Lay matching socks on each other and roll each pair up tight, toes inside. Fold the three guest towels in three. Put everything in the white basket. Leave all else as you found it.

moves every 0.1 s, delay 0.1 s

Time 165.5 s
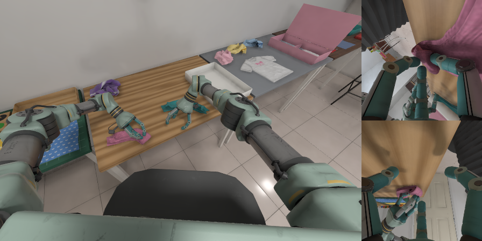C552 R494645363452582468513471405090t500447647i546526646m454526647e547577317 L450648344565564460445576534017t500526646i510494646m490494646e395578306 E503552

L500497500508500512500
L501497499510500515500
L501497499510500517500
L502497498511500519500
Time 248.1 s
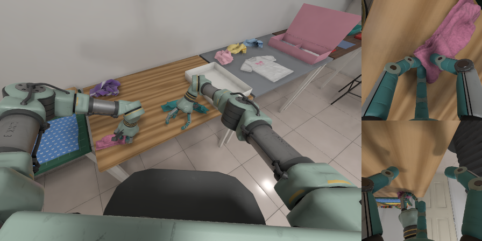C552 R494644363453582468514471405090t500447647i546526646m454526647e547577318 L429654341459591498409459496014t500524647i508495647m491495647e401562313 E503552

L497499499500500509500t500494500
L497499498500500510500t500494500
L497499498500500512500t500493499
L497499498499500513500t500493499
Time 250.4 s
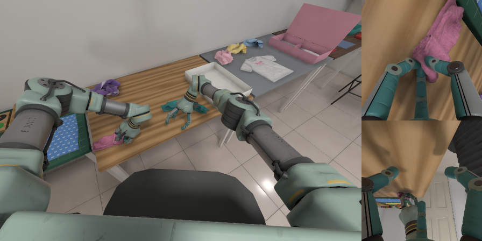C552 R494644362453582468514471405090t500447647i546526646m454526647e547577318 L426653341444583497417444496004t500515647i505495646m494495646e408561317 E503552

L502489501501497483500i490508494m510507494
L502489501502497484500t500490495
L501489501502496484500
L500490500502496484500i491507494m509507494
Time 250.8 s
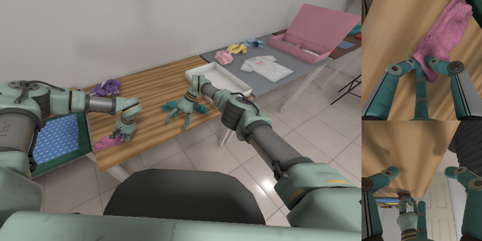C552 R494644363453582468514471405090t500447647i546526646m454526647e548577318 L427650342461592497408461492004t500514647i505495647m494495646e399559311 E503552

L499490500502496484500
L499491500502496484500t500491496i492507495m508506495
L498490500502496483500
L498490499502495483500
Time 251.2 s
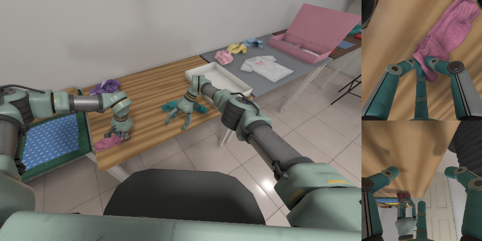C552 R494644363453582468514471405090t500447647i546526646m454526647e547577318 L427648342477597497403477488004t500514647i505495647m494495646e390559305 E503552

L498490499503495482500
L498491499503494482500i493506495m507506495
L498491499503494482500t500492496e479501477
L498491499503494483500
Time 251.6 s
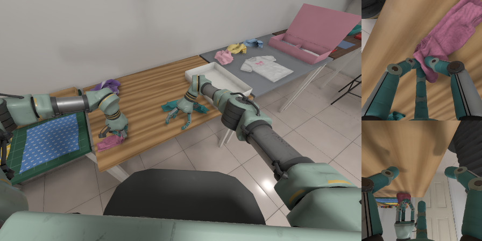C552 R494644363453582468514471405090t500447647i546526646m454526647e548577318 L427645342496600499402496482004t500514647i505495647m494495646e382560297 E503552

L498492499504494483500
L498493499504493483500t500491496i492507494m508506495
L498494499505493483500t500490496i490508494m509507494
L497495499505493483500t500489495i490508493m510508493
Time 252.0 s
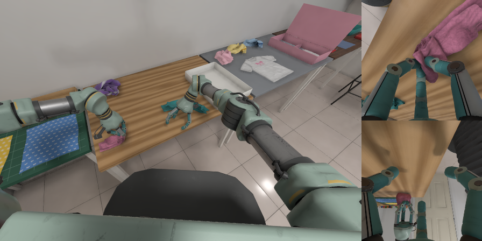C552 R494644363453582468514471405090t500447647i546526646m454526647e548577318 L427643343514599504404515476004t500514647i505495647m494495646e376561289 E503552

L496496499505494483500
L495497499505494483500
L494497498506493483500t500490496m509507494
L494497498506493483500i491508494
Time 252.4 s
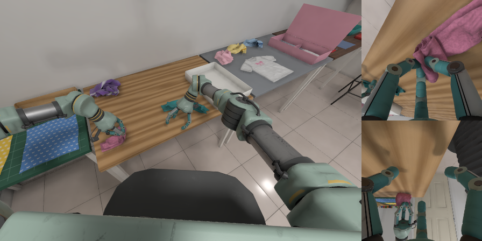C552 R494644363453582468514471405090t500447647i546526646m454526647e548577318 L426642343531594510410533471004t500514647i505495647m494495646e371562281 E503552

L493498497507493483500
L493498497507493484500t500491496i491507494
L493498497507493485500i492507494m508506495
L492498497506493486500t500492496i493506495m507506495
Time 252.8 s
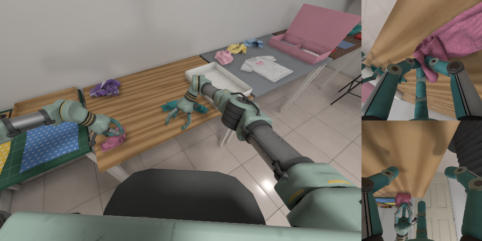C552 R494644363453582468514471405090t500447647i546526646m454526647e548577318 L424642343547586519420550467004t500514647i505495647m494495646e367564273 E503552

L492498496505494487500m506506496
L493499496505495489500t500493497
L493499496505495490500t500492497m507506496
L493501496505495491500t500491496i492507494m508507495
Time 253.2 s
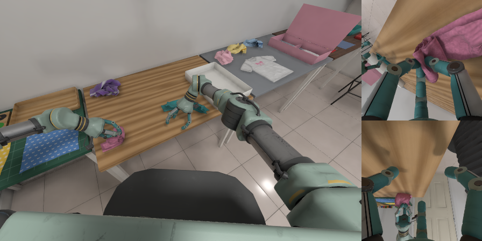C552 R494644363453582468514471405090t500447647i546526646m454526647e548577318 L422641342557578527430563466004t500514647i506494647m494495646e365565267 E503552

L492502496505495492500
L492503496504495493500i492507495m507506495
L492504496504496494500t500492496i493507495
L492505496503496495500
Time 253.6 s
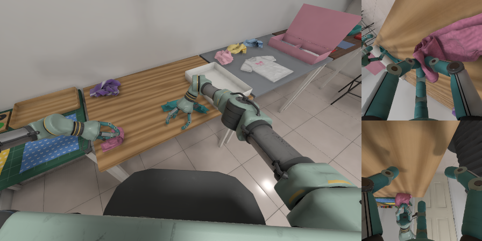C552 R494644363453582468514471405090t500447647i546526646m454526647e548577318 L420642342562571534438571466004t500514647i506494647m494495647e363566263 E503552

L492505496503496496500t500492497
L492505496502497497500t500491496i492507495
L493504496502497498500i491508494m509507494
L493504496m508507495
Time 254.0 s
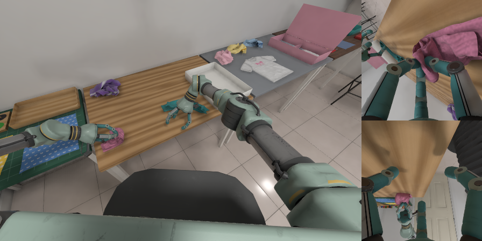C552 R494644363453582468514471405090t500447647i546526646m454526647e548577318 L417644341564566539443575465004t500514647i506494647m495495646e363567260 E503552

L494505496501498499500i492507494
L494504497
L494505496500498499500t500492496i492507495m507506495
L494505496
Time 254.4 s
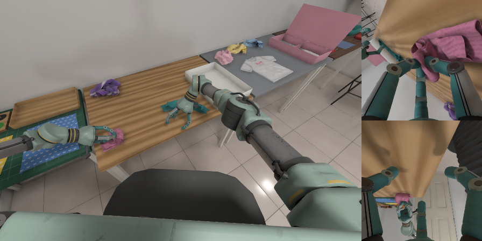C552 R494644363453582468514471405090t500447647i546526646m454526647e548577318 L415646340564565541445576465004t500514647i506494647m495495647e363568259 E503552

L494505496
Lt500491496
L498501498i491508494m509507494
Lt500490496
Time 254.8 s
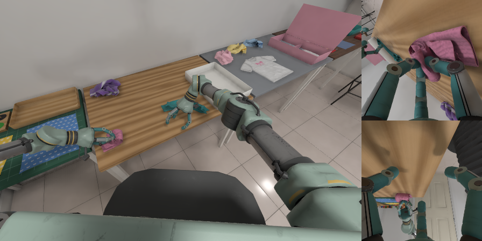C552 R494644363453582468514471405090t500447647i546526646m454526647e548577318 L412648339564565542446576464004t500514647i506494647m495495646e363568258 E503552

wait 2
Lt500491496m508507494
Li492507494m507507495
Lt500492496i492507495m507506495
Li493506495
Lt500492497m506506496
Lt500492496m507507495
L500498498t500491496i491507494m508507495
L499498498i492507495
L498497496501501500500i491507494
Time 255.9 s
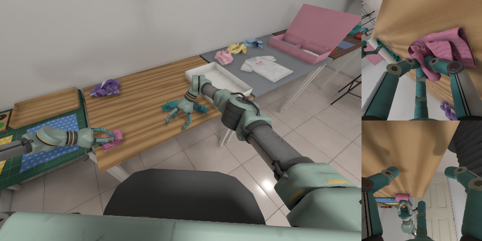C552 R494644363453582468514471405090t500447647i546526646m454526647e548577318 L412648339564565542446576464004t500514647i506494647m495495646e363569258 E503552

L497497495
L495496494501502500500i492507495
L495496493500502500500
L494496493500503500500t500492496m507507495
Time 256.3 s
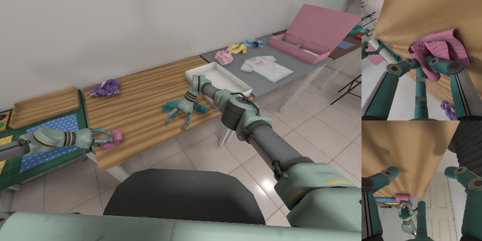C552 R494644363453582468514471405090t500447647i546526646m454526647e548577318 L411648338564564541446576466004t500514647i506494647m495495647e362568257 E503552

L495496493
L495497494500502500500
L496497495
L498497497500501500500t500491496i491507494m508507494
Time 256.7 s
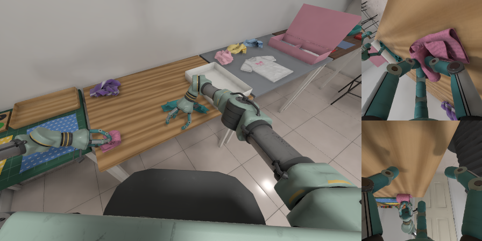C552 R494644363453582468514471405090t500447647i546526646m454526647e548577318 L409647336565564540445576467004t500514647i506494647m494495647e362567256 E503552

L499498498m509507494
Lt500490496i491508494
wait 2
Lt500504499
hold
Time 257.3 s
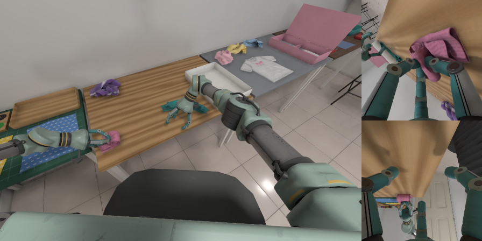C552 R494644363453582468514471405090t500447647i546526646m454526647e548577318 L408647336566564539445576467004t500514647i506494647m495495646e362567256 E503552

Lt500504499
Lt500504499
hold
Lt500502500
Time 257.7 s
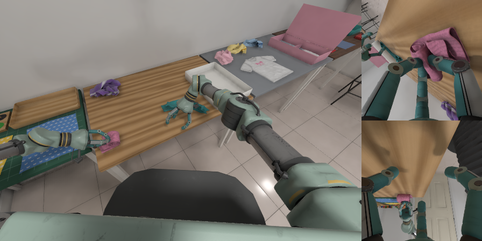C552 R494644363453582468514471405090t500447647i546526646m454526647e548577318 L408647336566564539445576467006t500521647i505499646m495499645e362567256 E503552

hold
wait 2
L501498499499500502500
L501498499497500505500
L502497499495501508500
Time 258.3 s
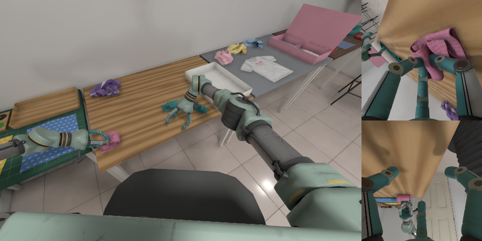C552 R494644363453582468514471405090t500447647i546526646m454526647e548577318 L409647336565565539444576467007t500524647i506500646m495500645e362567256 E503552

L502497499494501511500
L502498499492501514500
L502498500491500516500
L502498500490500518500
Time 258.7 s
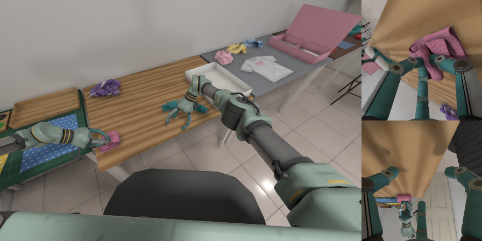C552 R494644363453582468514471405090t500447647i546526646m454526647e548577318 L409647335558575533436567462007t500524647i506500646m495500645e362565257 E503552

L502498501490500518500
L502499501490501519500
L501499501490501519500
L501500501491501519500
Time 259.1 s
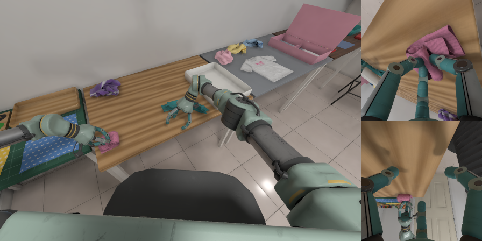C552 R494644363453582468514471405090t500447647i546526646m454526647e548577318 L409647335543587524425549456007t500524647i506500646m495500645e362563261 E503552

L502500500491500519500
L502500500491500518500
L503500500490501518500
L502500501490501518500
